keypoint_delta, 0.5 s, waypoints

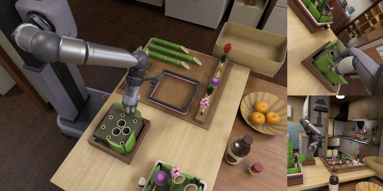R -70 731 428, -1 100 -3, -40 -3 -91, 7, tips 13 29 104, 20 49 105, 5 49 105, -9 36 47. Base. Camera 851, -4 83 56, 100 4 0

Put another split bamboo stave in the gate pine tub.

R500513500497501494503501507t502514495i499494498m499494498r500500500
